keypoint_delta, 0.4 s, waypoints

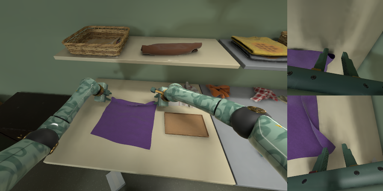R 82 553 495, -34 81 49, 8 -49 87, 35. L -233 551 526, 20 86 47, 9 -50 86, 35. Base. Head 6 46. Camera 1405, 0 72 70, 100 0 0

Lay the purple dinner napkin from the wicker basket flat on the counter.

R490461489518507498519502506 L506463487486499507486504499 B500500500
